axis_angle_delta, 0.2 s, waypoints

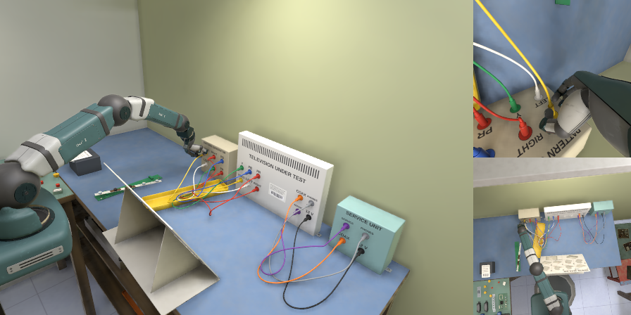R 811 239 103, 74 -36 -57, -6 81 -58, 9, tips 18 30 106, 18 65 108, 7 43 73. Base. Camera 16 -795 720, 63 65 -43, 73 -68 5

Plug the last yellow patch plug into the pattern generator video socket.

position: 0.0 -0.1 0.0; gripper: 1.0; thumb: 0.0 0.0 0.0; index: 0.1 0.0 -0.1; middle: 0.0 0.0 0.1
base: 0.0 0.0 0.0
